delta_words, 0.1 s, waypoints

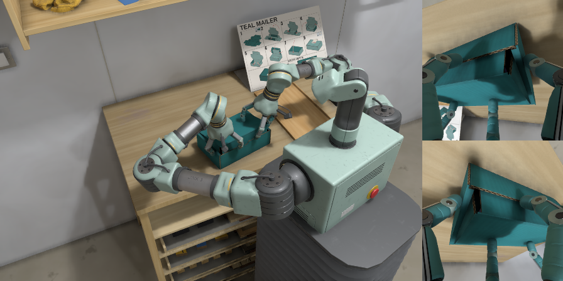R 117 973 1110, -32 95 1, -83 -28 -47, 93, tips 0 -56 147, 46 26 147, -47 26 147. L -4 974 1029, 12 95 30, -76 28 -59, 97, tips 0 57 147, 49 -28 147, -49 -27 146. Base. Camera 1061, -4 68 73, 100 5 0

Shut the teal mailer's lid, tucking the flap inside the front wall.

R left 1 down 6 near 3 tipaway 2 ccw 2 tipright 4 close 17t500506500i498499500m508498500 L right 3 down 5 near 1 tipnear 3 cw 2 tipleft 3 close 4t500498500i499500500m502500500 B500500500
